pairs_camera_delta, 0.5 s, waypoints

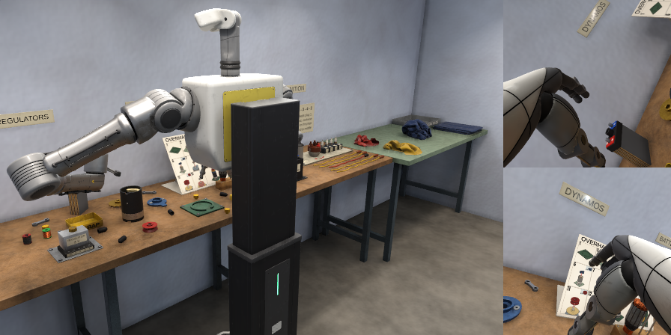R -249 -10 1831, -52 61 59, -34 -79 52, 72, tips 9 -10 133, 17 110 135, 7 47 80, -11 43 71. L -631 7 1606, -50 54 68, 4 80 -60, 93, tips 10 4 134, 26 -106 135, 7 -106 135, -11 -44 71. Base. Camera 1538, 1 -95 -30

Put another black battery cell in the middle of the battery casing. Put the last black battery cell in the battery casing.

R: position x=+0 y=+0 z=+0 rotation rx=-0.1 ry=-0.1 rz=+0.1 grip=-1 thumb thumb_x=+0 thumb_y=+0 thumb_z=+0 index index_x=+0 index_y=+2 index_z=-1 middle middle_x=+0 middle_y=+0 middle_z=+1 ring ring_x=+0 ring_y=+0 ring_z=+0 | L: position x=+0 y=+0 z=+0 grip=+1 thumb thumb_x=+0 thumb_y=+0 thumb_z=+0 index index_x=+0 index_y=+0 index_z=+0 middle middle_x=+0 middle_y=+0 middle_z=+0 ring ring_x=+0 ring_y=+0 ring_z=+0 | base forward=+14 left=+64 turn_left=+0.0
